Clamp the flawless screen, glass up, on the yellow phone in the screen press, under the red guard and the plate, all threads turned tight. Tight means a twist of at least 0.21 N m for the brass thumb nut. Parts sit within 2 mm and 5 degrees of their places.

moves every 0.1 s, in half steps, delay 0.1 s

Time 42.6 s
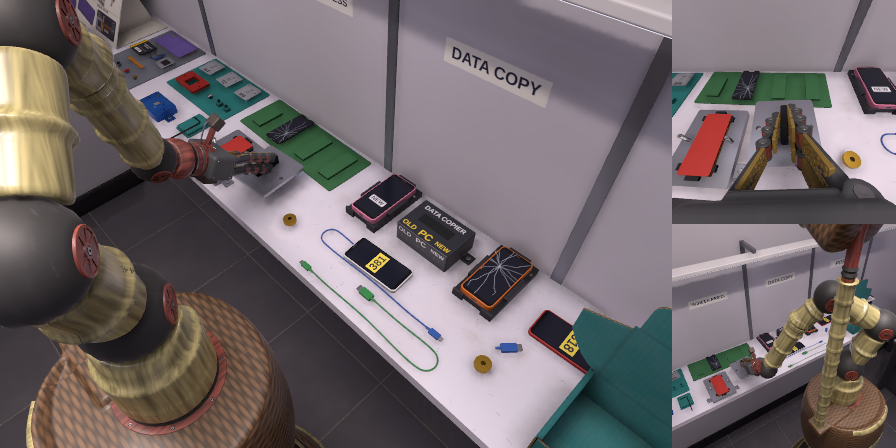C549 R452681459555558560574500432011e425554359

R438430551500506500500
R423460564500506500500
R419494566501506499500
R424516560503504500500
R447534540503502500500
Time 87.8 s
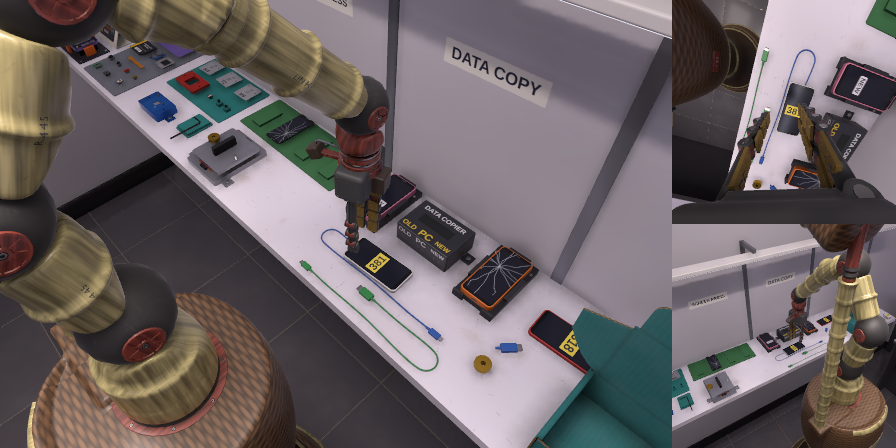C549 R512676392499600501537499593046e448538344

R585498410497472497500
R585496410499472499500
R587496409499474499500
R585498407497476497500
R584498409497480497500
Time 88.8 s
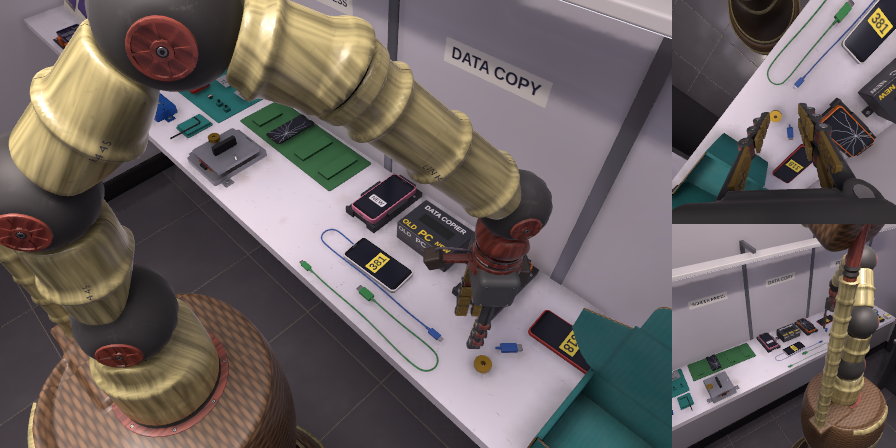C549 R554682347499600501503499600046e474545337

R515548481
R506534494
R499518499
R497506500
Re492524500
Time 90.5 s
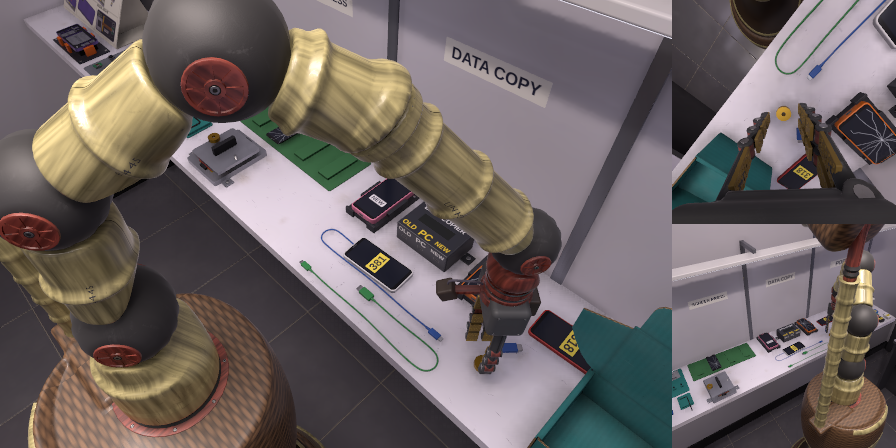C549 R556691345500600500502500600046e479550337

hold
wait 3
R504512499500500500496
R508528497
R508538497
R506534497
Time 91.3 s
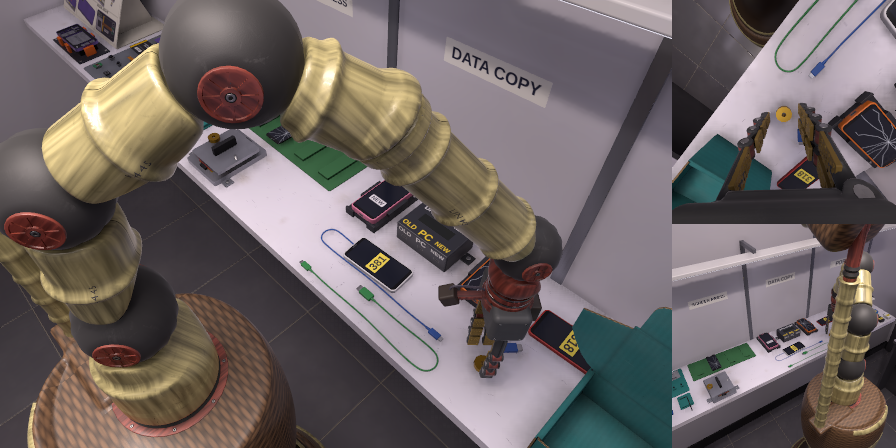C549 R558697344499600500502500600046e483554337

R501524499
R496514499
R496504501
R497500500
hold
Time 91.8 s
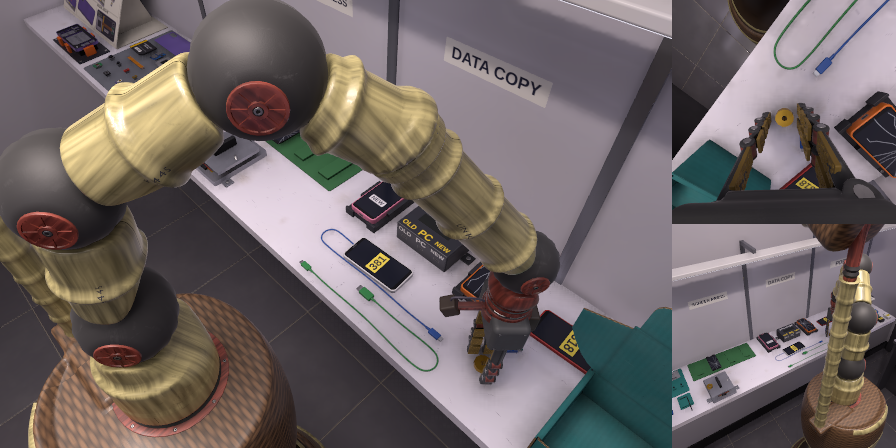C549 R558701344500600500502500600042e485556337

R499496499500500500480
R497496500
hold
hold
hold
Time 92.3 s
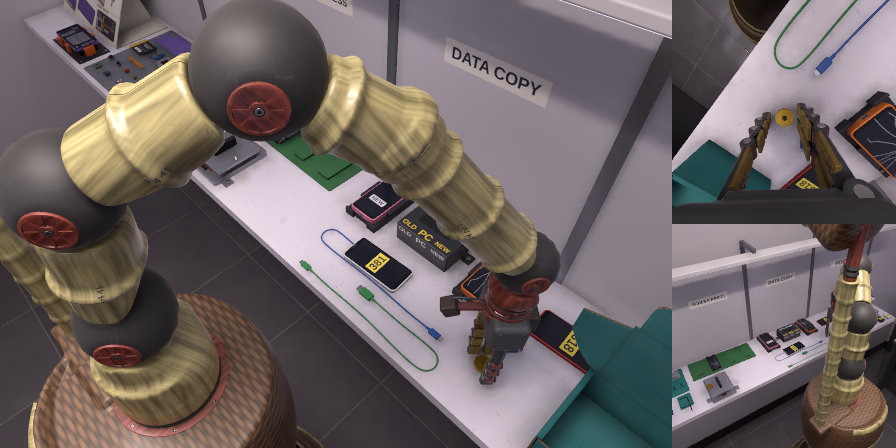C549 R558701344500600500502500600038e485556337

hold
hold
hold
hold
R497496500501500499493
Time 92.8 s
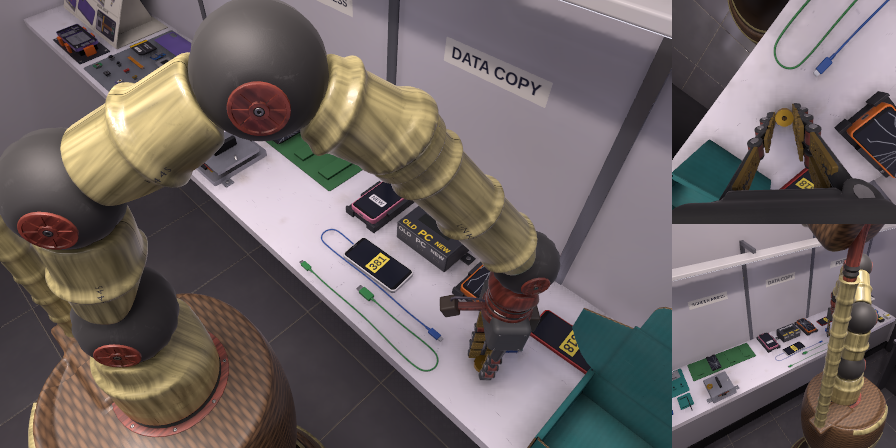C549 R558701344500600500502500600027e485556337

R497496500501500499504
R497496500500500500500
hold
hold
hold
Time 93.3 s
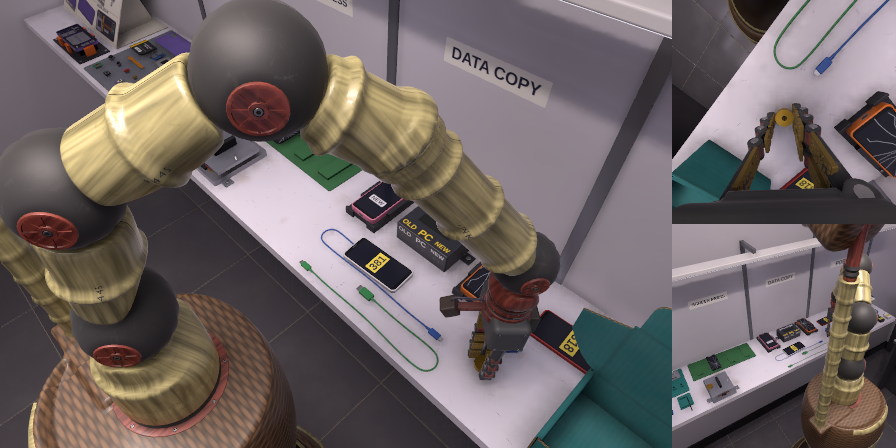C549 R558701344500600500502500600027e485556337

hold
R497478500
R497456500
R496430501500498500500
R487416507500496500500
R469410529500488500500e439466508
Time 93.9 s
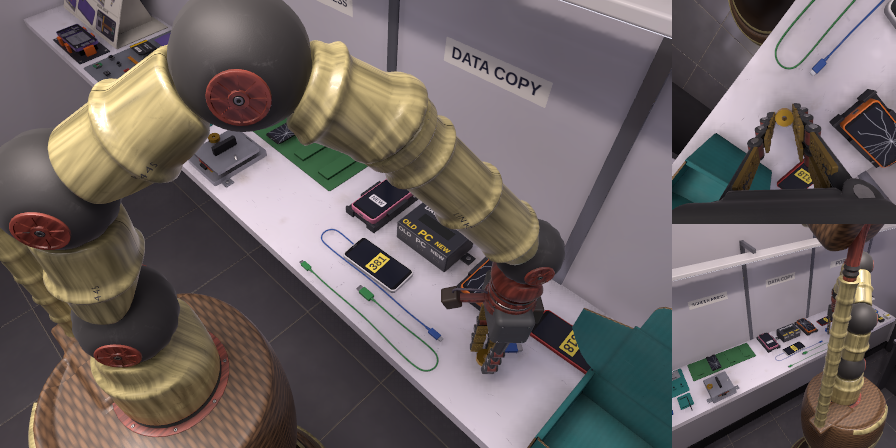C549 R558691344500600500501500600027e478550336

R447418551500476500500e431466513
R427444571499462501500e432472518
R417468581500448503500e442478519
R410492586501434504500e449488517
R413496586503422503500
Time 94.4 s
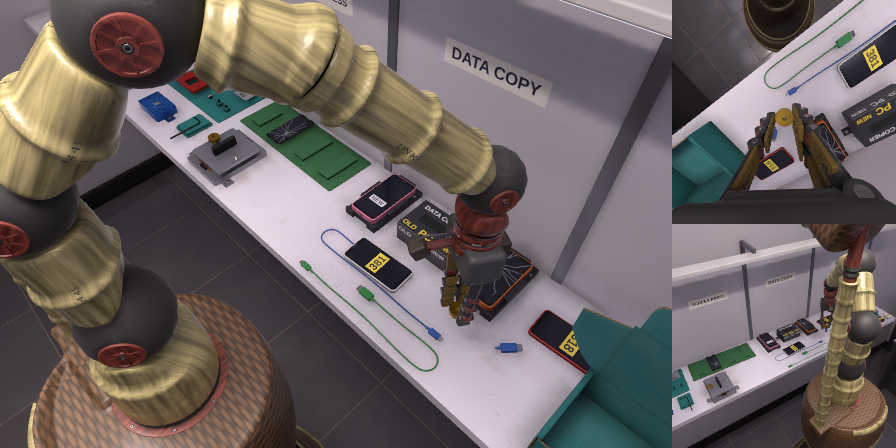C549 R542676361501600499469501595027e459542340

R414500581501414501500
R419498577501410501500
R421498574503408503500
R424498574503408503500
R426500573503408503500
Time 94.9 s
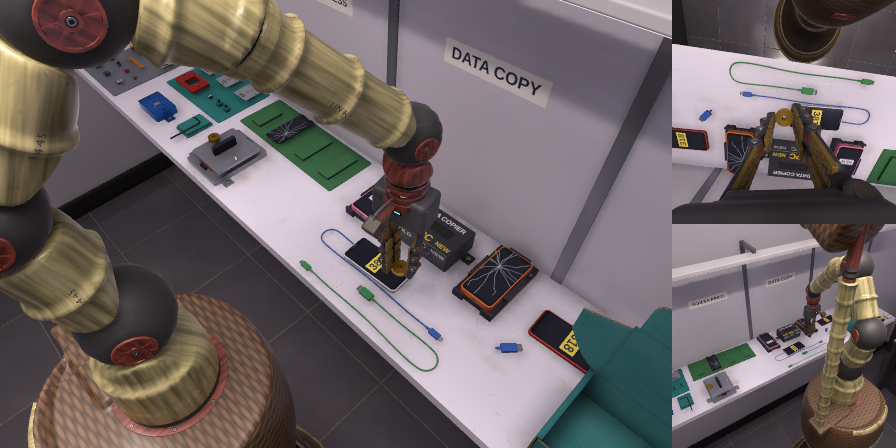C549 R521676382501600499411501545027e448540342

R426500573501408501500
R424498574501408501500
R424498574501408501500
R426498573503408503500
R426498573501408504500
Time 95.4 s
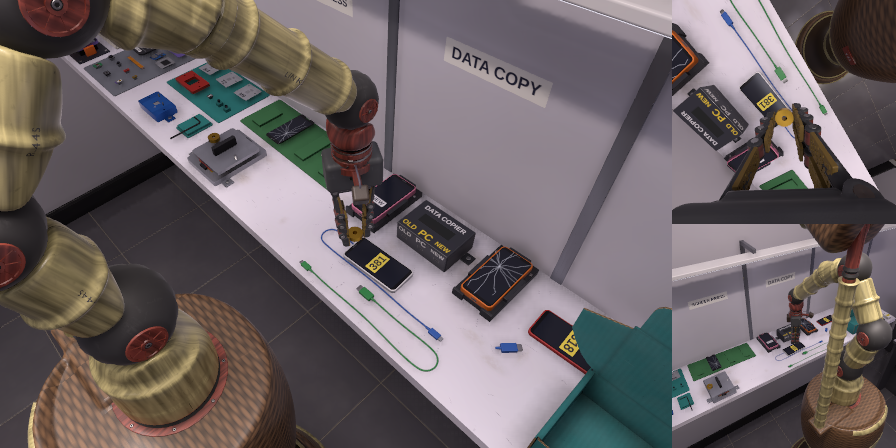C549 R501676402501600499407501464027e443540345

R426498573501408504500
R426498573503408503500
R426498573503408503500
R426498573501408501500
R426500573501408501500
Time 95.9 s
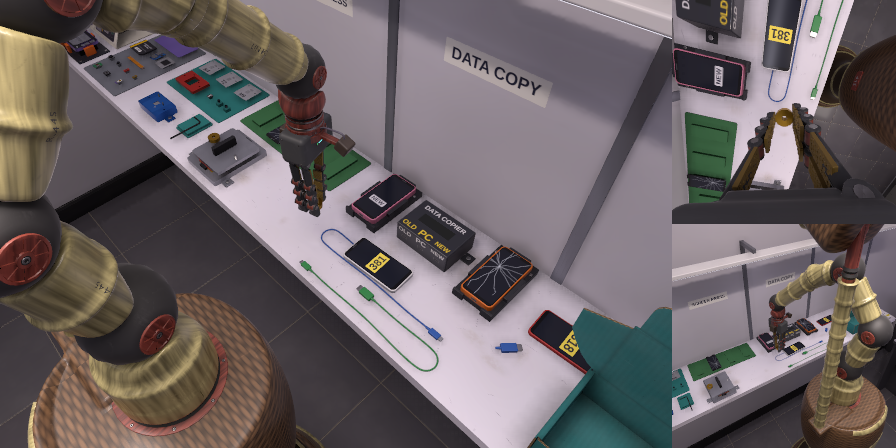C549 R481676422501600499463500407027e441540352

R426498573503408503500
R426498573501408504500
R427498574500408503500
R423498578501408501500
R417498581503412503500
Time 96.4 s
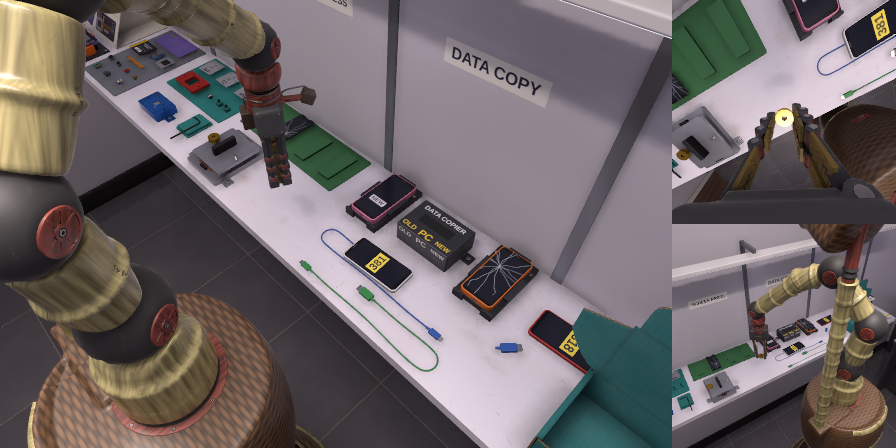C549 R462676442501600499544498410027e438543364

R413498583503420503500
R413500586501430501500
R416508586501446501500
R420518579500460503500
R438536560503474503500
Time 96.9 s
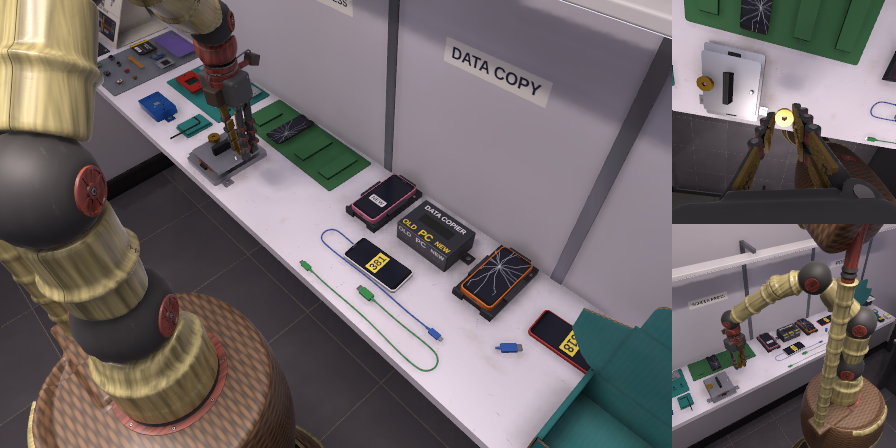C549 R439678465501600499588499452027e432548381

R459548539503486503500
R480548517
R494536506
R499520499
hold
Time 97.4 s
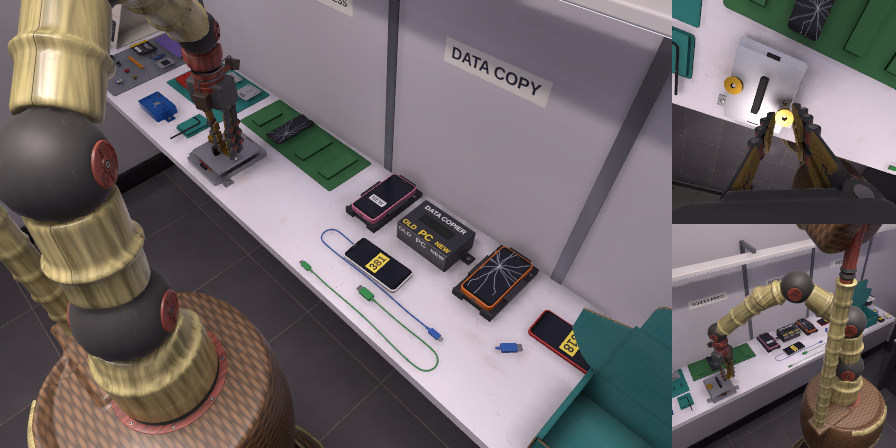C549 R432689473500600500592500461027e431554389

R500498497
R500498497
hold
hold
hold
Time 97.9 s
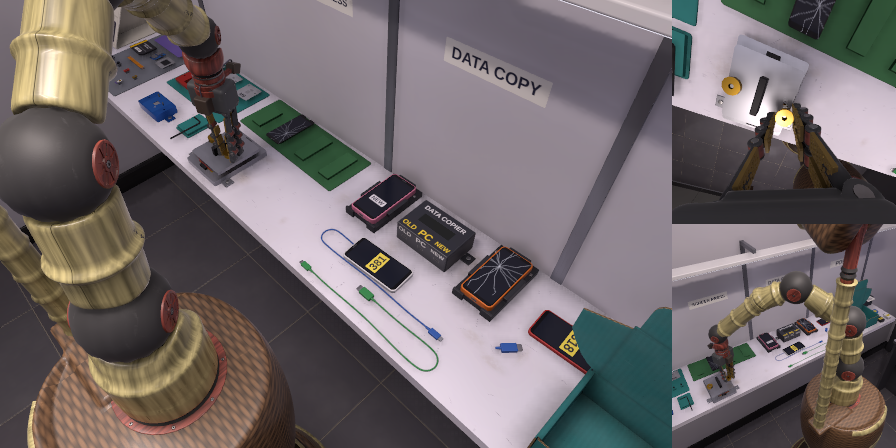C549 R432689473500600500592500461027e431554389

hold
hold
R503496494
hold
hold
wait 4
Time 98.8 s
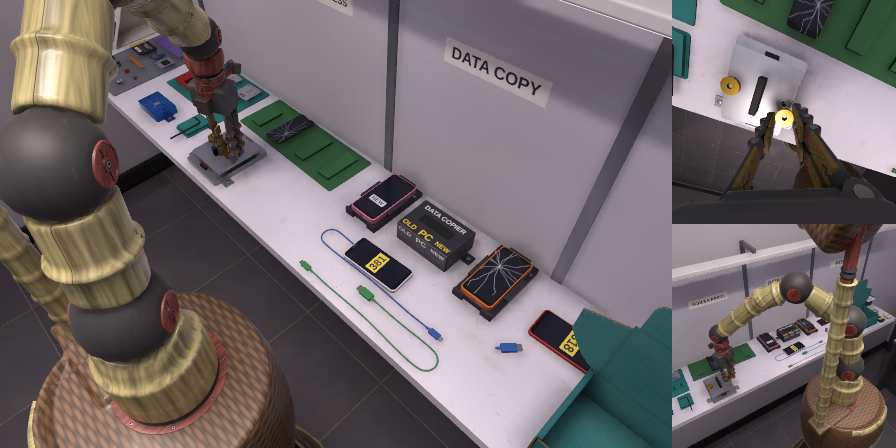C549 R432689472500600500592500461027e431554389

R504496504
R506496511
R507498515
R507502513
R504504504
R501504499
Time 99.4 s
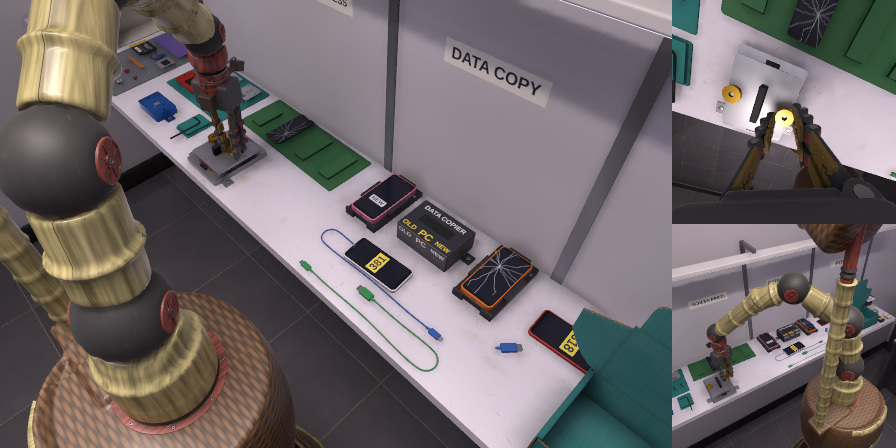C549 R434690476500600499592500461027e432556392

R499506496
R499508496
R500506497
R501502499
hold
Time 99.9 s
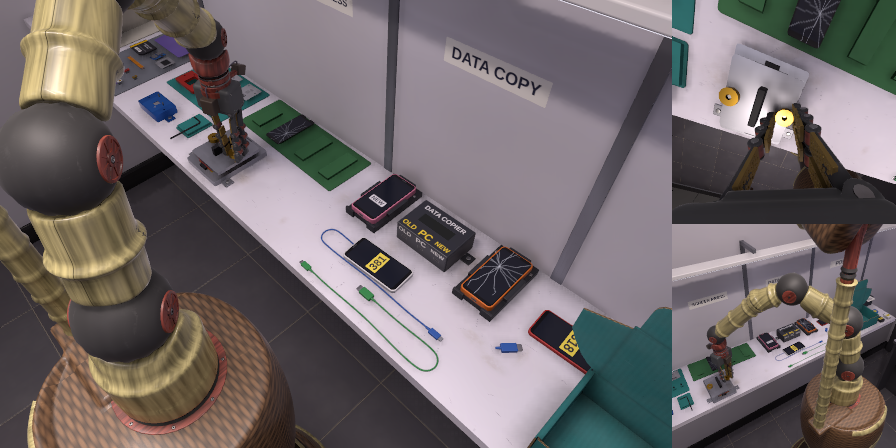C549 R433692476500600500592500461027e432557393

hold
R500498497501548499500
R500498497501596499500
R500498497500618500500
R500498497499620499500
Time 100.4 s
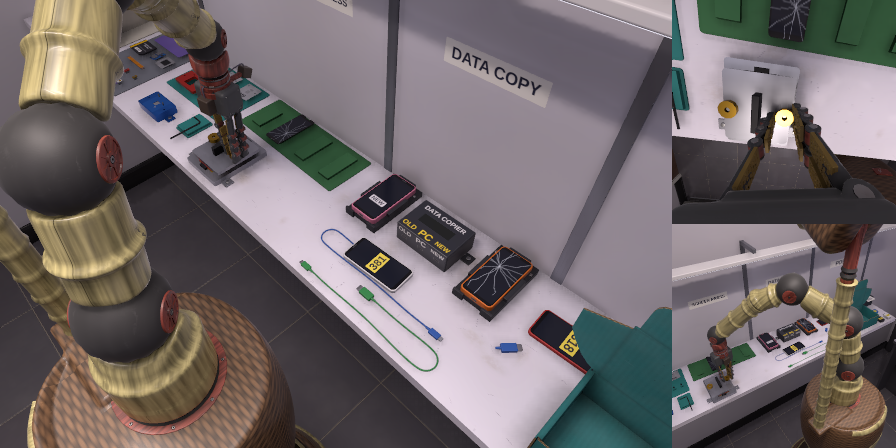C549 R433693476500600500566500425027e432557393

R501498496499620499500
R501498496500620500500
R501498496500622500500
R501496496499622499500
R501496496499620499500
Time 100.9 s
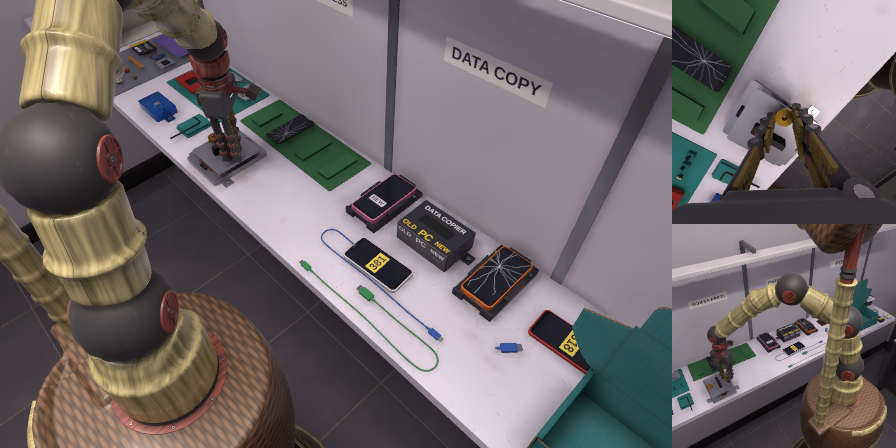C549 R434693476500600500463500407027e432557393

R500496494500620500500
R500496494500620500500
R500498494500620500500
R500498494499620499500
R500498494499620499500
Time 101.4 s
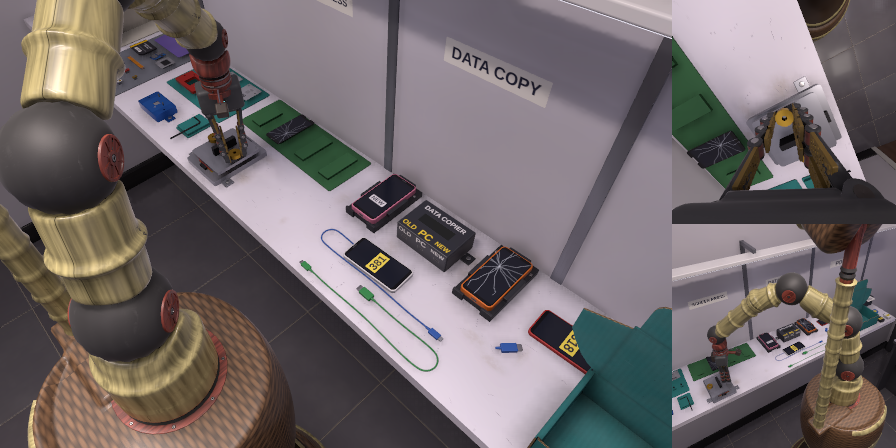C549 R434693476500600500400500491027e432556393

R499498496500620500500
R499498496500620500500
R499498496499620499500
R499498496499622499500
R499498496499622499500
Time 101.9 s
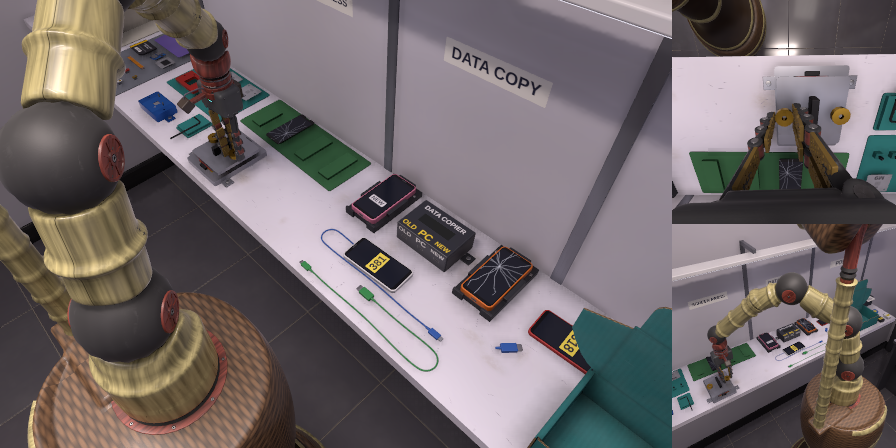C549 R434693476500600500446500584027e432556393

R499498496500620500500
R499498496500620500500
R499498496499620499500
R497496497499620499500
R497496497500620500500
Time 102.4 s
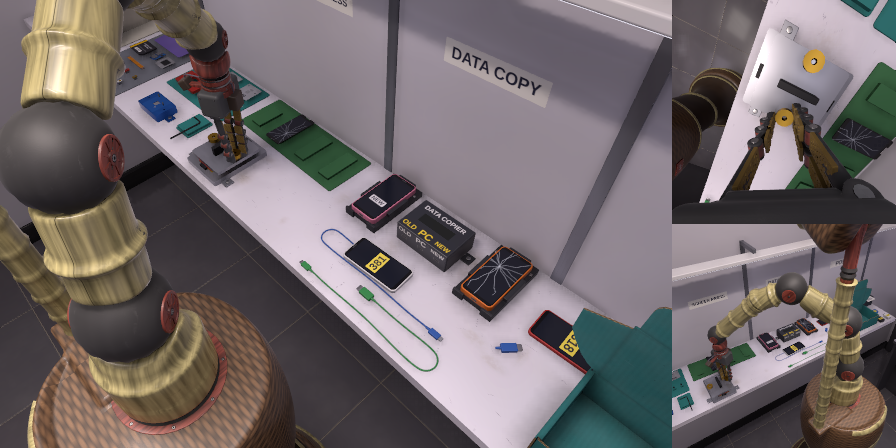C549 R434693476500600500551500586027e431556393

R500496497500620500500
R500498497500612500510
R500498497500572500509
R500498497500528500500
hold
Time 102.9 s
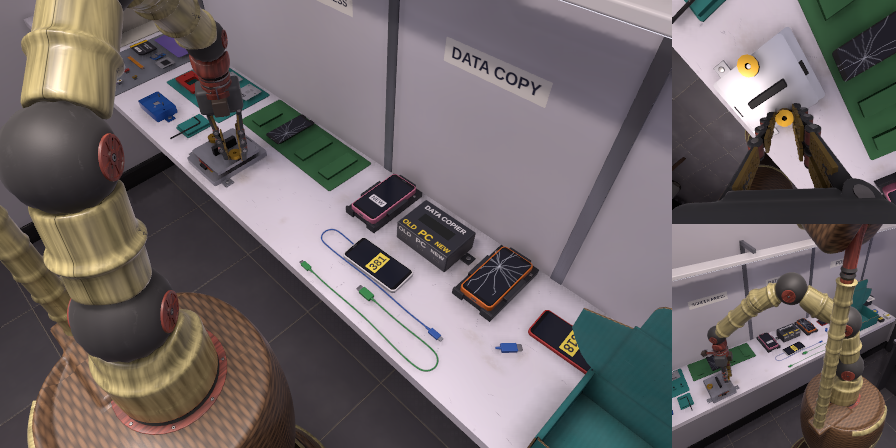C549 R434693476500600500599500517028e432556393

R500496497
hold
hold
hold
R500496497500452500500
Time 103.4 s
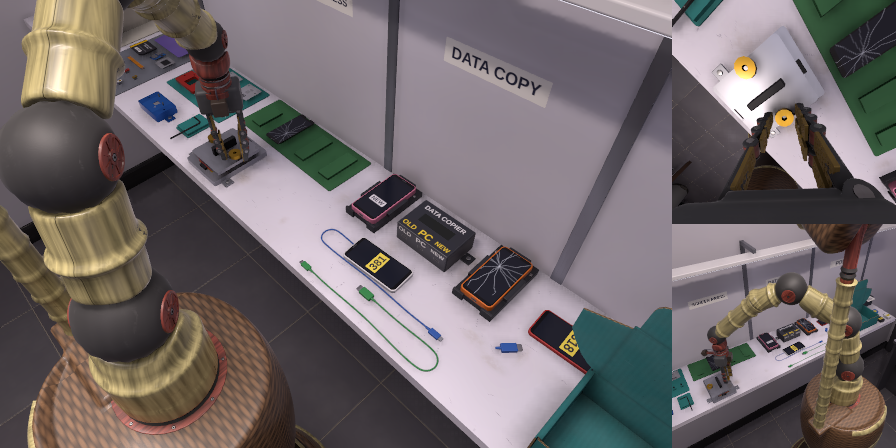C549 R434693476500600500599500517036e432556393

R500496497500404500500
R500496497501384501500
R500494497501384501500
R500494497500382500500
R500496497500382500500
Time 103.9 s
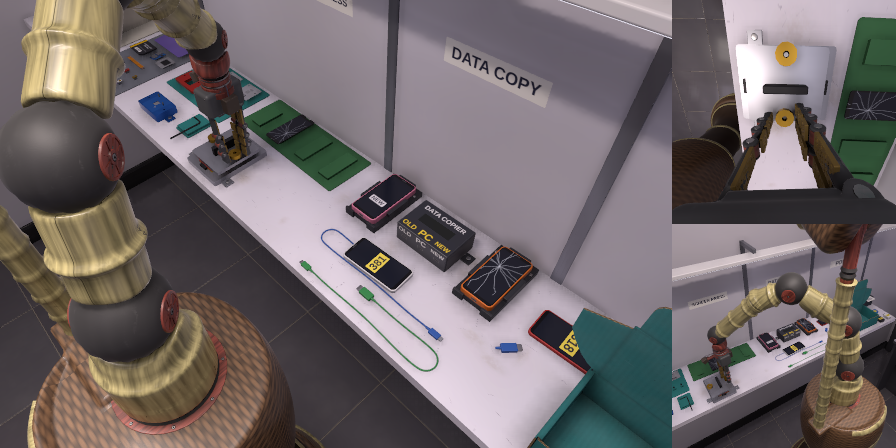C549 R434693476500600500551500586036e431556393

R500496497500382500500
R501496499501382501500
R500496497501382501500
R501496496499384501500
R500496497500384500500
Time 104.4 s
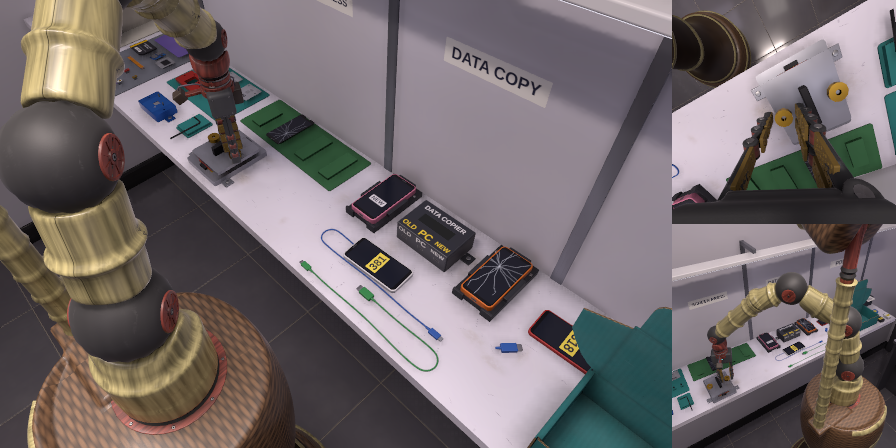C549 R434693476500600500448500586036e432556393

R500496497500382500500
R500496497500382500500
R500496497500382500500
R500496497501382501500
R500496497500382503500
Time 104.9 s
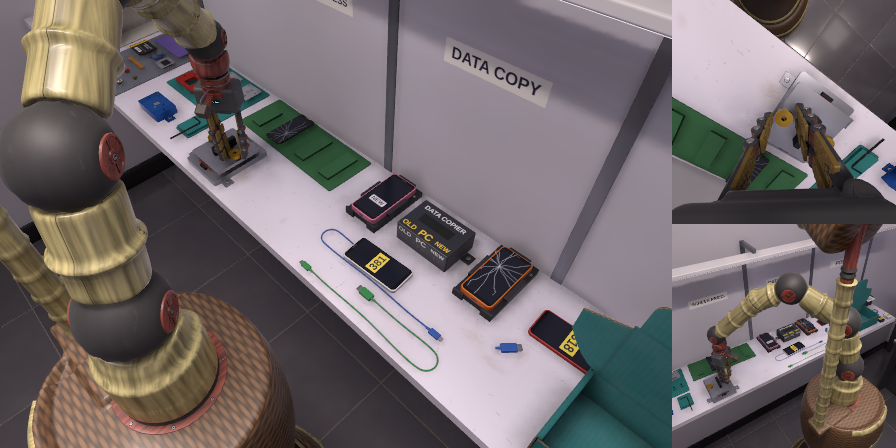C549 R434693476500600500400500495036e431556393

R500496497500384500500
R500496497500384500500
R500496497500382500500
R500496497501382501500
R500498497501382501500
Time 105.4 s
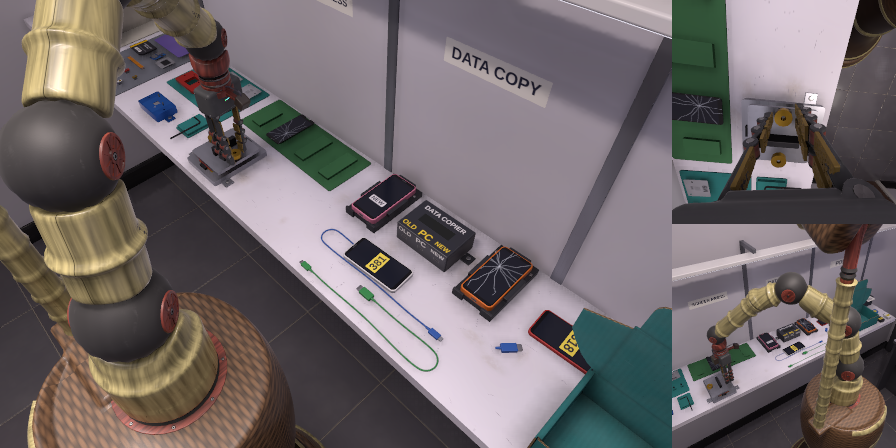C549 R434692476500600500457500410036e432556394

R500496497500382500500
R500496497500382500500
R500496497501382501500
R501498496501384501500
R500496497500392500486
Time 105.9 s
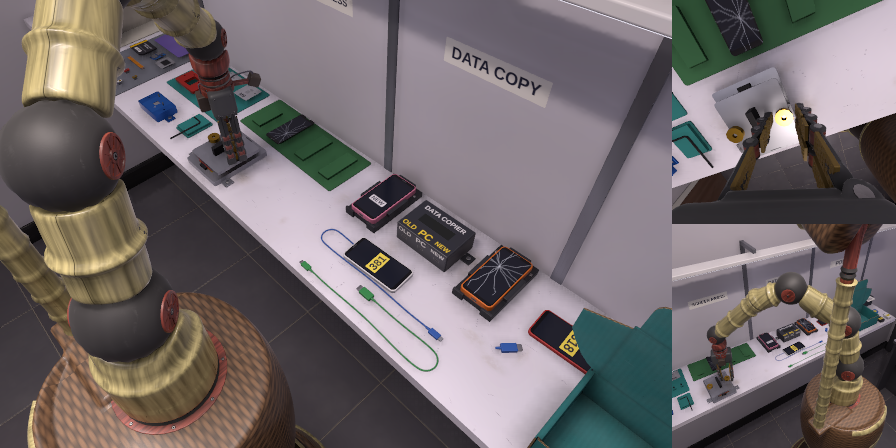C549 R434693476500600500559500419036e432556393

R500496497500430500500
R500496497500472500500
hold
hold
hold
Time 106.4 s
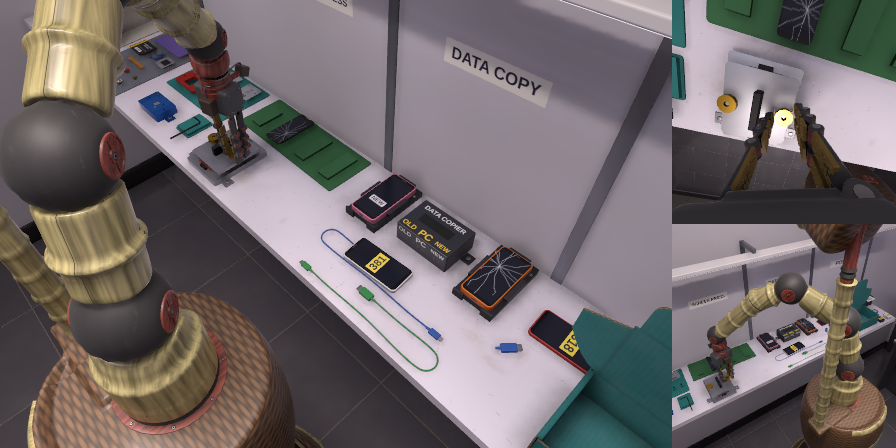C549 R434693476500600500587500450028e431556394

hold
hold
R501496496500500500493
R501496496500500500504
hold
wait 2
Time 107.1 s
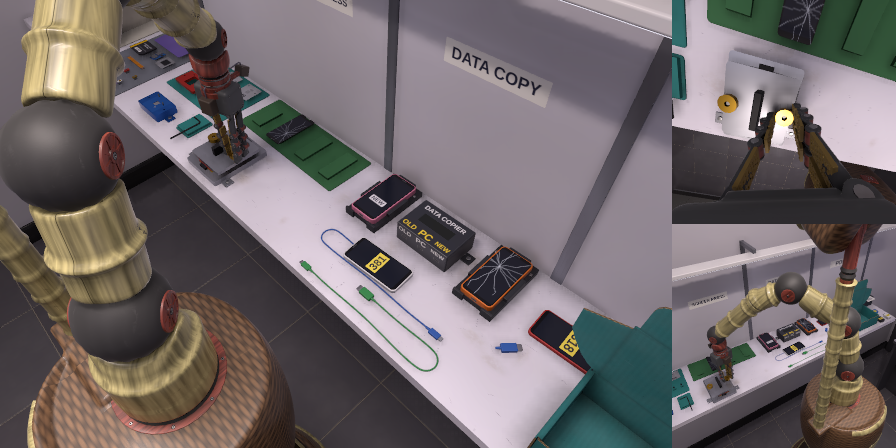C549 R434693476500600500587500450027e432556394

hold
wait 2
R501496496500548500500
R501496496500596500500
R501496496500618500500
R501496496499620499500
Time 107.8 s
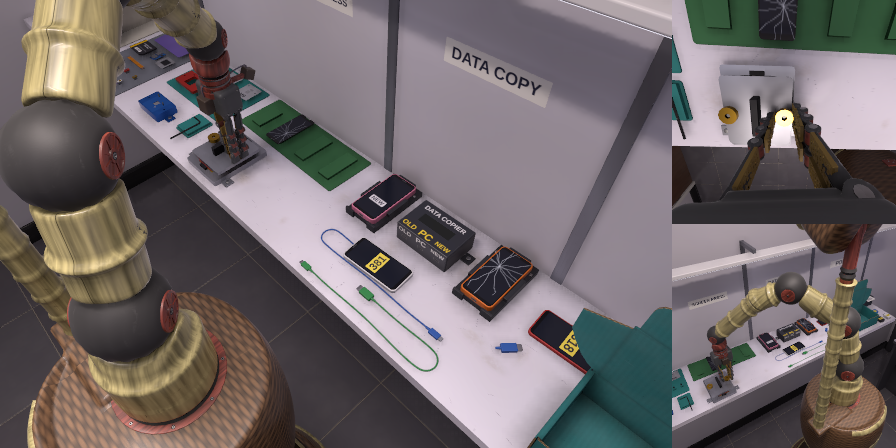C549 R434693476500600500558500418027e432556394

R501496496499620499500
R500496494499620499500
R500496494499620499500
R500496494499618499500
R500496494499618499500
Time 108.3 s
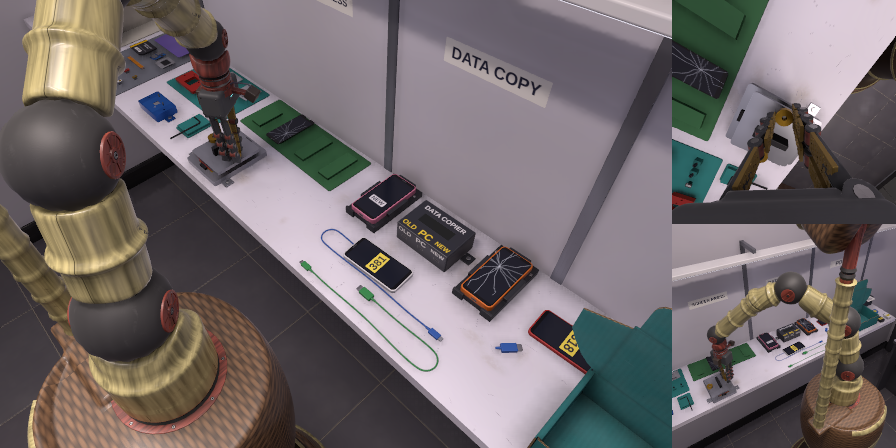C549 R434693476500600500455500411027e432556394

R500496494499620499500
R500496494500620500500
R500496494500620500500
R499496496499620499500
R499496496499620499500
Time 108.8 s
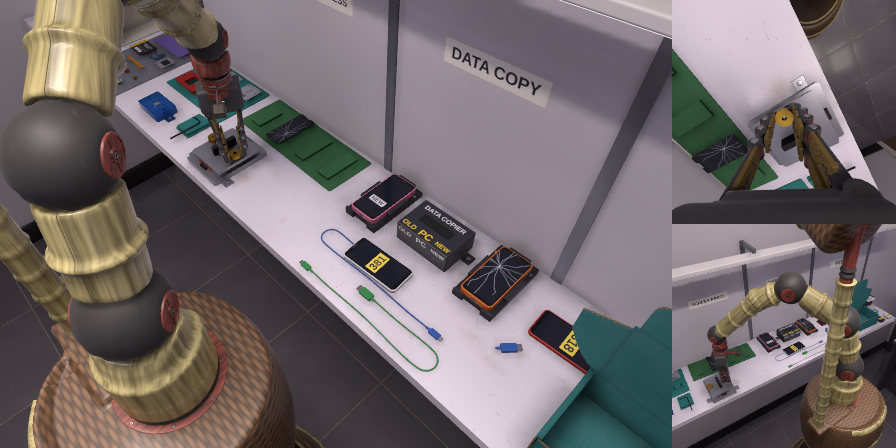C549 R434693476500600500400500497027e432556394

R499496496499618499500
R499496496500618500500
R499496496500620500500
R499496496499620499500
R499496496499618499500
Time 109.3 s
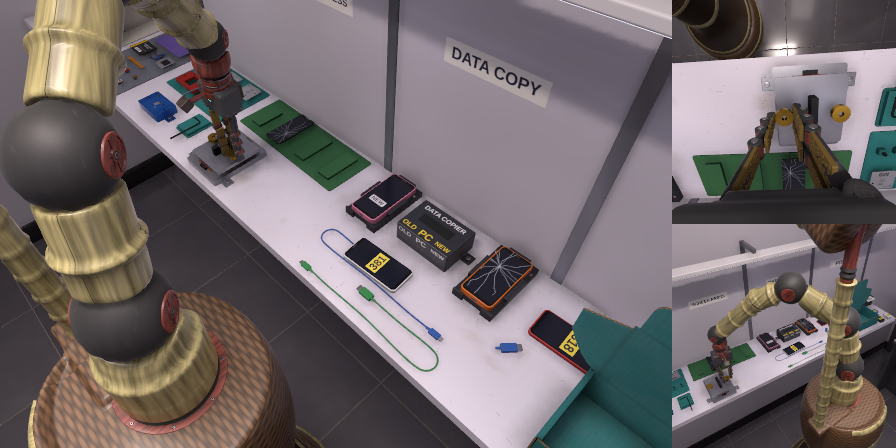C549 R434693476499600500450500587027e432555394

R499496496499618499500
R500496497500618500500
R500496497500618500500
R500496497499618499500
R500496497499618499500
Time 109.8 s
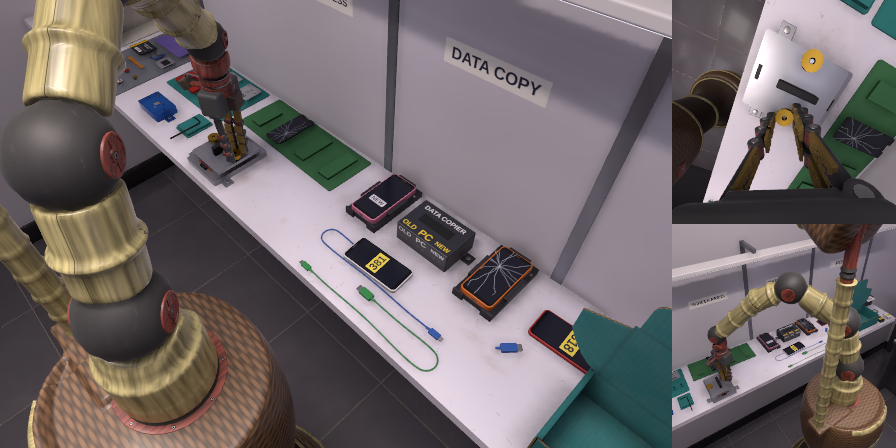C549 R434693476500600500553500585027e432555394

R500496497500618500500
R500496497501610499510
R500496497501570499509
R500496497500528500500
hold
